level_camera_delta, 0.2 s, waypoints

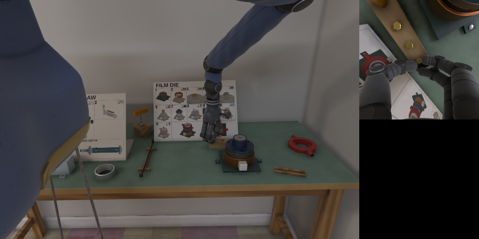R 135 558 1005, 1 100 0, -59 0 -81, 4, tips 0 -15 158, 15 14 160, -15 9 160. Base. Camera 1410, -2 41 91, 100 4 0

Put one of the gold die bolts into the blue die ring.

R500501500500500500497t500501499i500497500m500500499
